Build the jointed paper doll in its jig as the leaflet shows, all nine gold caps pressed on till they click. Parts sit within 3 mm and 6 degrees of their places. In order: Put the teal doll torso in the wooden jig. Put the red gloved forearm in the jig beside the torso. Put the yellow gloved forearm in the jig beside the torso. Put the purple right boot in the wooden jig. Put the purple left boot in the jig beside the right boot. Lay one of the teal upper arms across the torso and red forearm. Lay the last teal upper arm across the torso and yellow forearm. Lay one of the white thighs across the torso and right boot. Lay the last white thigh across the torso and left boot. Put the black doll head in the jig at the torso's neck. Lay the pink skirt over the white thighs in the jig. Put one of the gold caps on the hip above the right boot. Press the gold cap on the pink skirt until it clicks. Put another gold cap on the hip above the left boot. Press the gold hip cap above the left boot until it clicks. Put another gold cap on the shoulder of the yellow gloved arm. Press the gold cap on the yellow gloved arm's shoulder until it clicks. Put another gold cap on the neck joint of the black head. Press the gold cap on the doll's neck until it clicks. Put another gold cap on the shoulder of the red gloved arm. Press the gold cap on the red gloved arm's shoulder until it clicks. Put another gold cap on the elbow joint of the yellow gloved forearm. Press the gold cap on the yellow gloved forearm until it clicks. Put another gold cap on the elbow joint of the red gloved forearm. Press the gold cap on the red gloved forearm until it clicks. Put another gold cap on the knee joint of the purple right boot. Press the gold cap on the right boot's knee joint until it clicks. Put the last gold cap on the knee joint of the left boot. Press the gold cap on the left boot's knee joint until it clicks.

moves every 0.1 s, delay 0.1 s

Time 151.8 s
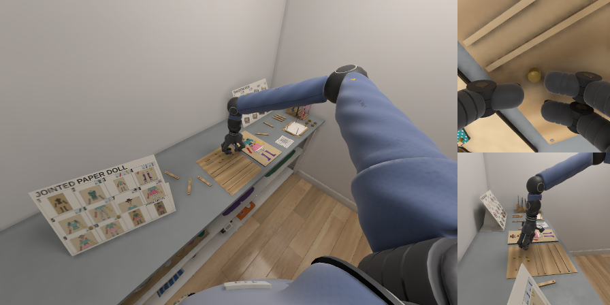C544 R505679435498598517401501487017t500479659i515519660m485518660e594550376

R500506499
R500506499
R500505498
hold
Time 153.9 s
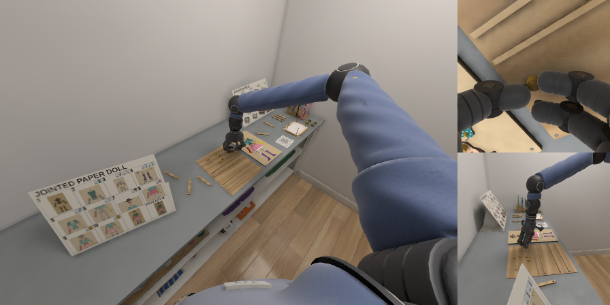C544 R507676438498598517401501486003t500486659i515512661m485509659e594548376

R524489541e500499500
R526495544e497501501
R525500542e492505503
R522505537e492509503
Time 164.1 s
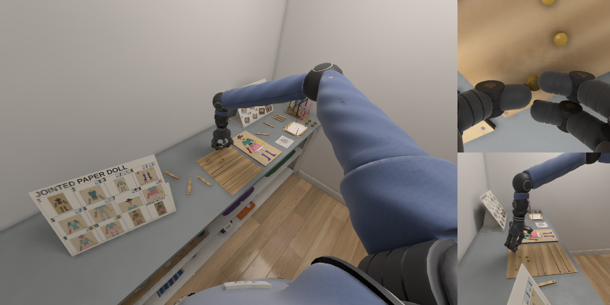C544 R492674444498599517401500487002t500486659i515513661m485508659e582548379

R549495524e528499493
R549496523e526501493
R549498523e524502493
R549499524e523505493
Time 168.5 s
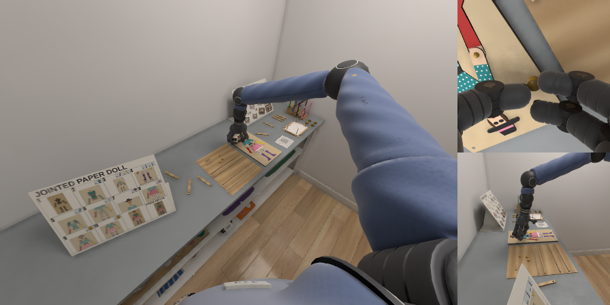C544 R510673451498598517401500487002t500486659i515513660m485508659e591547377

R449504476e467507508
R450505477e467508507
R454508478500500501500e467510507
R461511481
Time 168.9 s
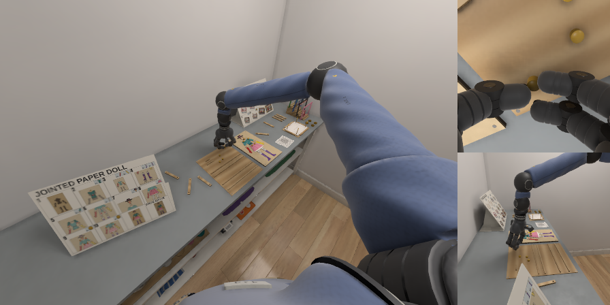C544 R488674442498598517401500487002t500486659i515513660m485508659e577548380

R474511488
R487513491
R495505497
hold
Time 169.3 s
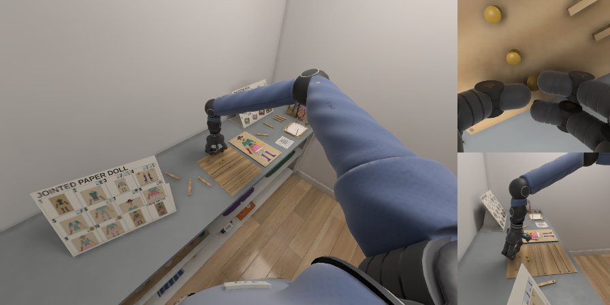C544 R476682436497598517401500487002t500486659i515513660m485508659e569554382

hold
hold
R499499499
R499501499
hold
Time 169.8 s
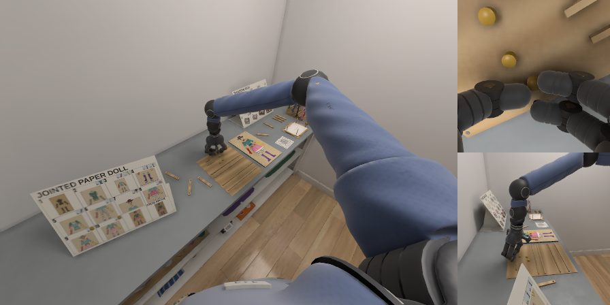C544 R476683437497598517401499487002t500486659i515513660m485508659e569555382

R500501499
R500501499
hold
R499498499
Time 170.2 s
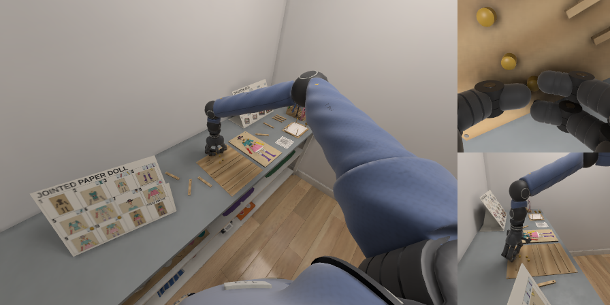C544 R476684437497598517401499487002t500486659i515513660m485508659e569555382

hold
hold
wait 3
Ri500497499
Rt500501500i500499500
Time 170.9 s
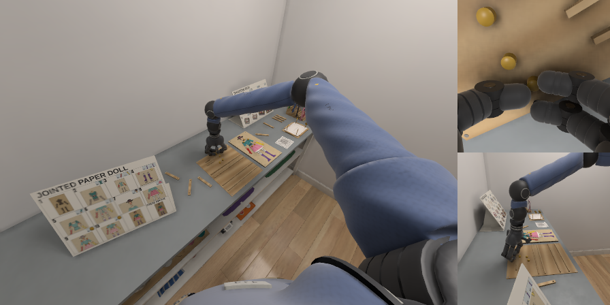C544 R476683437497598517401499487002t500486659i515513660m485508659e568555382

Rt500499500i500501500m500501500
Rt500497500i500502500m500503500
Rt500496500i500504500m500504500
Rt500494500i500506500m500509501
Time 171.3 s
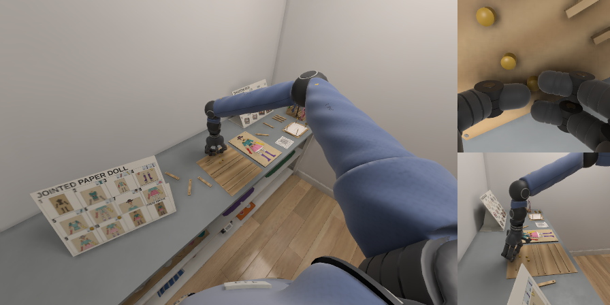C544 R476683437497598517401499487005t500484660i515514661m485509659e568555382

Rt500496500i500504500
Rt500498499
Rm500503500
hold
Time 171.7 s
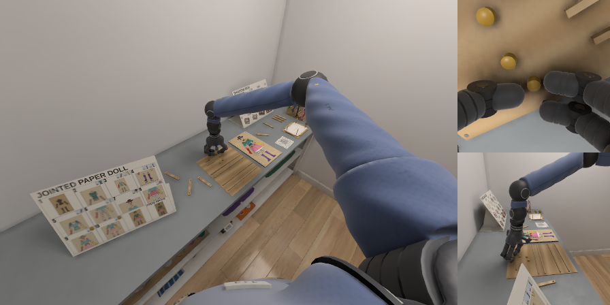C544 R476683437497598517401499487016t500480659i515518661m485517660e568555382

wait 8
R500494499
R500490499
R499488499
R499490498
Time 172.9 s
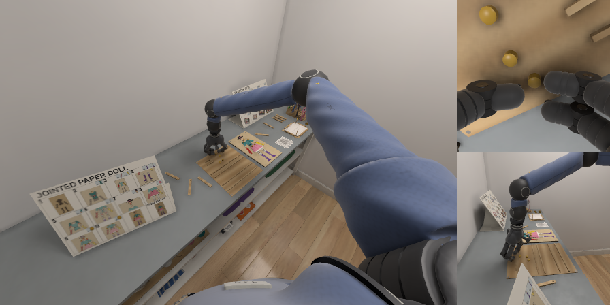C544 R476682437497598517401499487016t500480659i515518661m485518660e569554382

R500494499500500499500
R500498500
R499500500
R499501499
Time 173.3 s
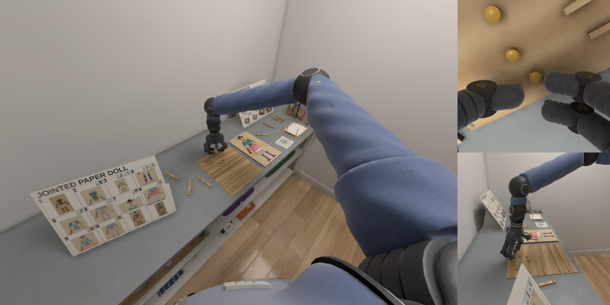C544 R476680437498598517401500487016t500480659i515518661m485518660e569553382

hold
hold
hold
R499502500
R499505501
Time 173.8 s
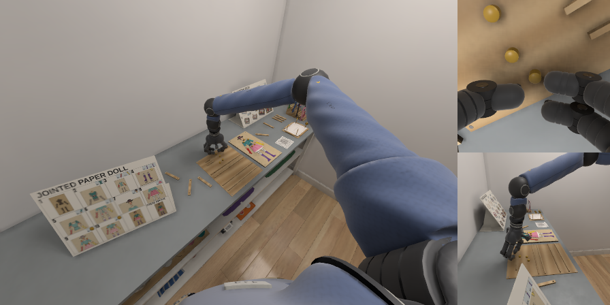C544 R476680437498598517401500487016t500480659i515518661m485518660e568554382

R499507500
R500506499
R500503498
hold
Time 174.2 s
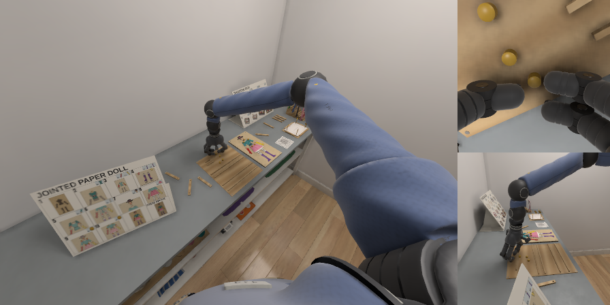C544 R476683437498598517401500487016t500480659i515518661m485518660e568556382

hold
Rt500506500i500494499m500495500
hold
Rm500495500
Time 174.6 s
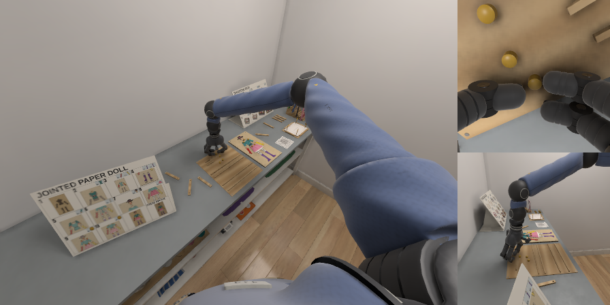C544 R476684437498598517401500487008t500484659i515514660m485515660e568556382

Rt500504500i500495500m500495500
Ri500495500m500495500
Rt500498500i500501500m500495500
Rt500500499i500499499m500500499
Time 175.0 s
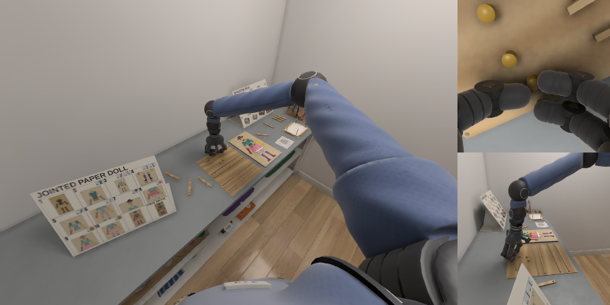C544 R476683437498598517401500487003t500486660i515512661m485510660e568556382

Rt500503498i500498498m500500499
Rt500504498i500497499m500500499
hold
R499497499i500496499
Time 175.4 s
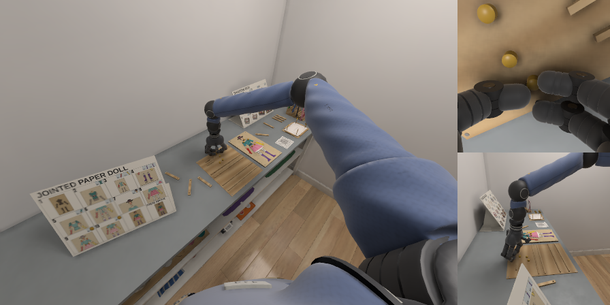C544 R476684437498598517401500487003t500486659i515513660m485510659e568556382

R499494499
R504489501
R513484505
R525483512
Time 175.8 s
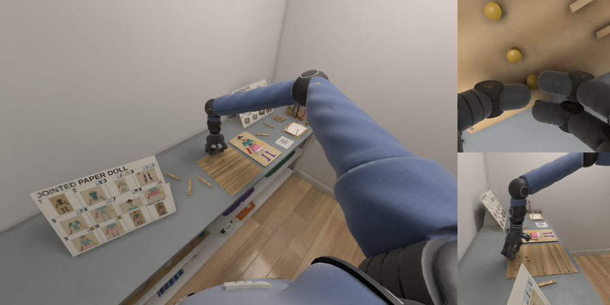C544 R479680438498598517401500487003t500486659i515513661m485509659e571554381

R538485519
R547488523e532494494
R550491523e529495494
R549494523e529496493
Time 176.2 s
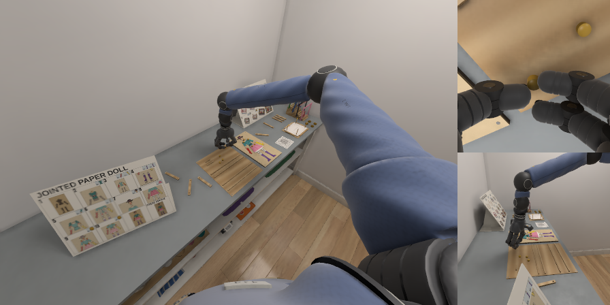C544 R495675446497598517401500487003t500486659i515513661m485509659e581551380

R549497523e527500493
R550498523e525502493
R550498524e523502493
R549499524e519503494
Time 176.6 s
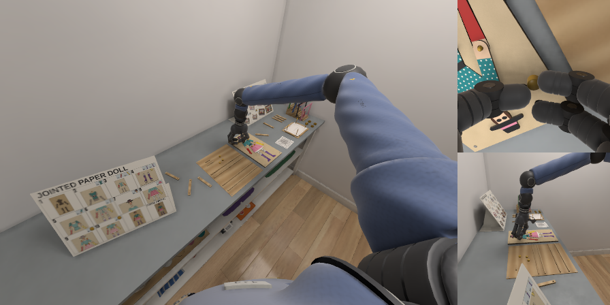C544 R517675456497598517401500487003t500486659i515513661m485509659e593549376

R549501523e515503495
R548503522
R542505519
R534507514
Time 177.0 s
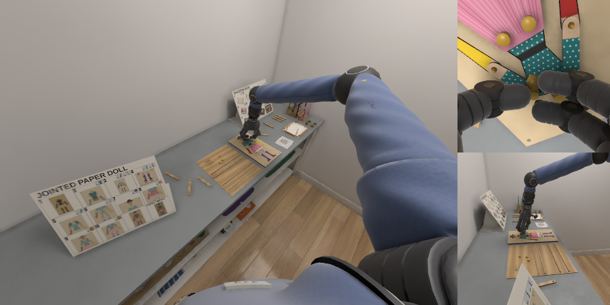C544 R540677468497599517401500487003t500486659i515513661m485509659e603550373

R521507509
R510505504
hold
hold
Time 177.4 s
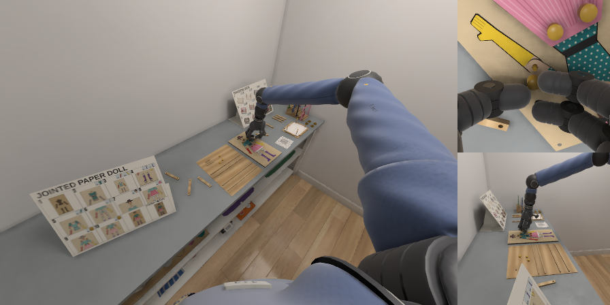C544 R546679470497599517401500487003t500486659i515513661m485509659e604552372

R499498499
hold
R499499498
R499499495
R500499493t500502499i500495497
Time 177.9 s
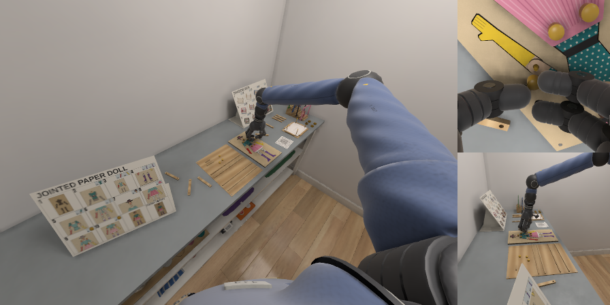C544 R546680470498598517401500487003t500486659i515513661m485509659e605552372

R500498493
R499499494
R499499496
R499500498
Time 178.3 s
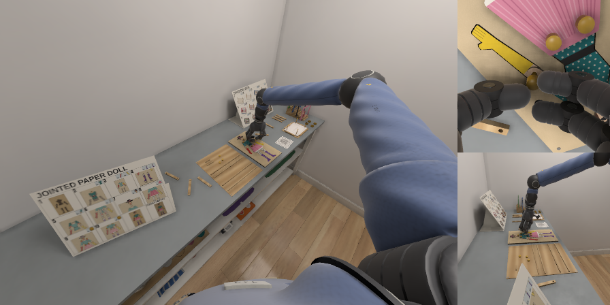C544 R546680468498598518401500487003t500485659i515512660m485509659e606552371

R499500499
R499501499
R500500499
R500500498
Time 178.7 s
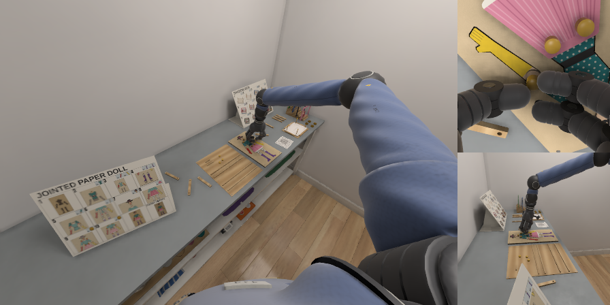C544 R546681468498598517401500487003t500485659i515512660m485509659e606553371

hold
hold
R499499499
hold
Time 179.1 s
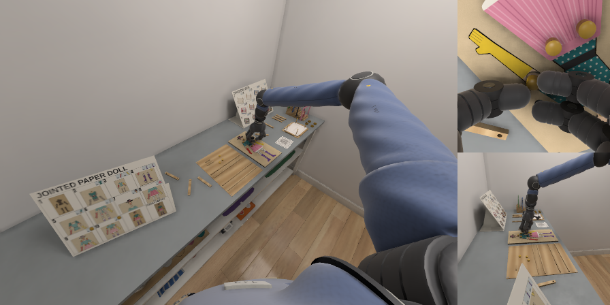C544 R546681468498598517401500487003t500485659i515512660m485509659e606553371

hold
R499494499
R498490498
R489487495
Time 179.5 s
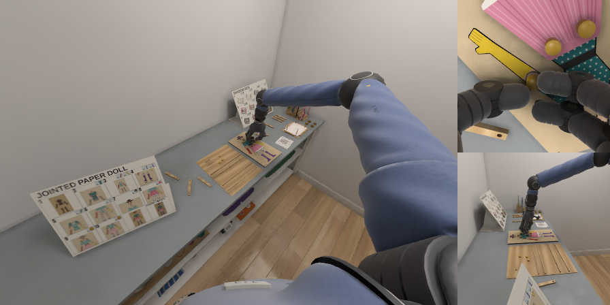C544 R546681468498598517401500487003t500485659i515512660m485509659e606553371

R478486489
R464488483
R454491479
R449494477
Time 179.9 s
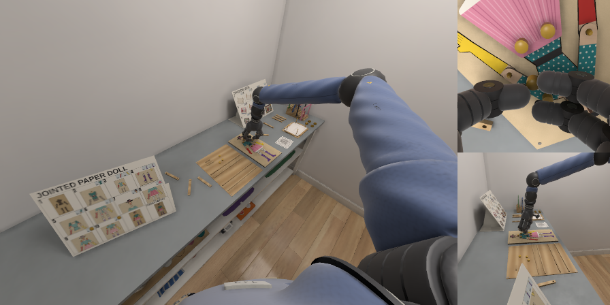C544 R534676463497598518401500487003t500485659i515512660m485509659e602551373

R448495476e474501509
R449497476e473502509
R449498476e471503509
R449499477
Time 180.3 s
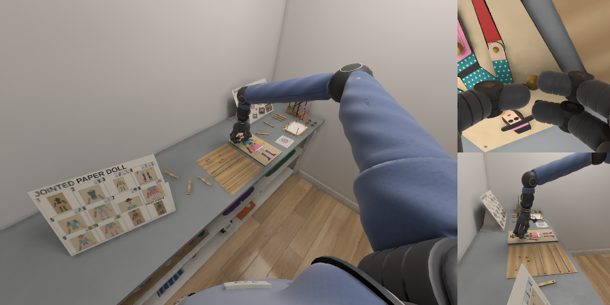C544 R515672454498598518401500487003t500485659i515512660m485509659e595549376

R449502476
R449503476
R450505477e463506508
R455509478
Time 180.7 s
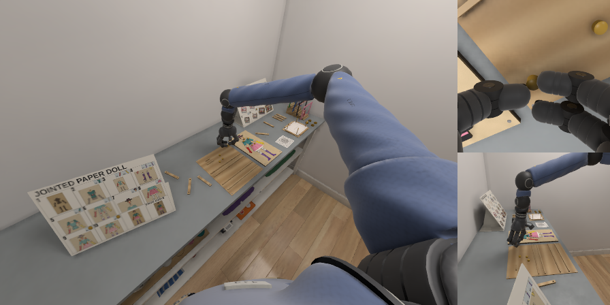C544 R490674444498598517401500487003t500485659i515512660m485509659e578550380

R461510481
R474512487
R486510494
R495506497
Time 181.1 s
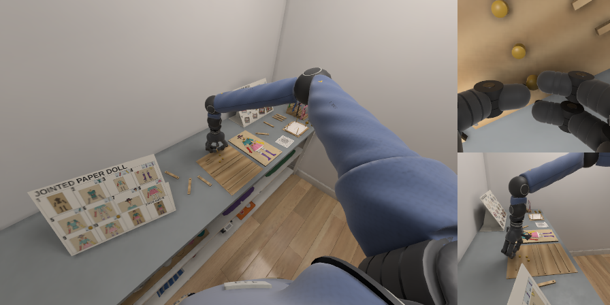C544 R477679437498598517401501487003t500485659i515512660m485509659e569554382

hold
hold
hold
R499499499
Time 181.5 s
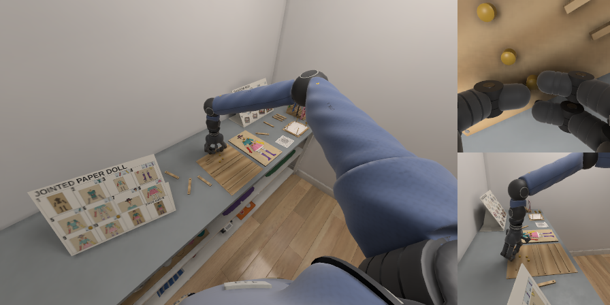C544 R476680437498598517401500487003t500485659i515512660m485509659e568555382

R499501499
R500502499
R500501499
R500500499
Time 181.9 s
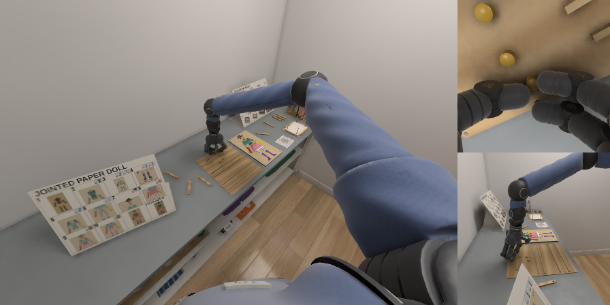C544 R476681437498598517401500487003t500485659i515512660m485509659e568555382

R499500498
R499498499
hold
hold
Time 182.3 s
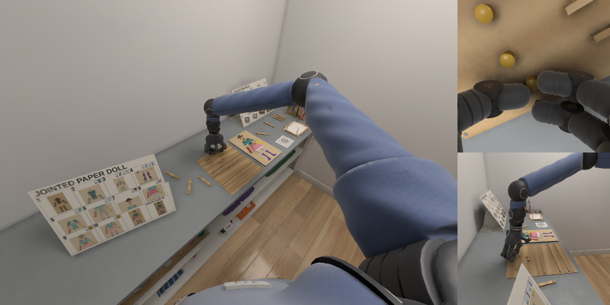C544 R476681437498598517401500487003t500485659i515512660m485509659e568556382

Rt500503498i500497499
hold
hold
hold
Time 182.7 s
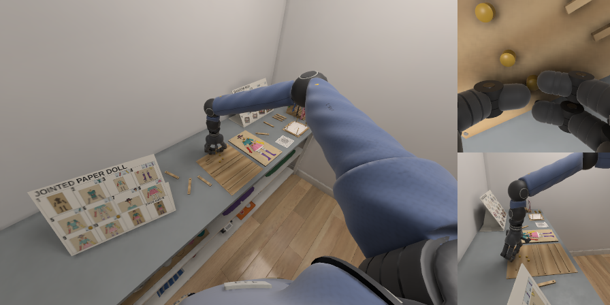C544 R476681437498598517401500487003t500485659i515512660m485509659e568556382

Rt500501500i500499500
Rt500499500i500501500m500501500
Rt500498500i500502500m500502500
Rt500496500i500504500m500504500
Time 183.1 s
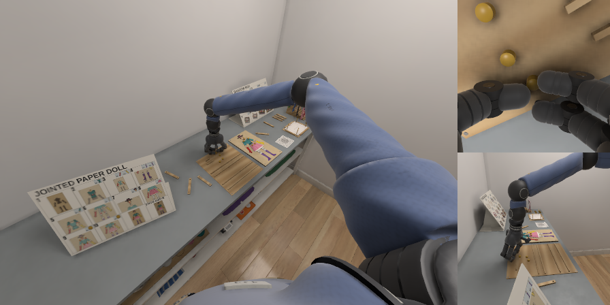C544 R476681437498598517401500487004t500485659i515513660m485510659e568555382

Rt500495500i500506500m500508501
hold
hold
hold
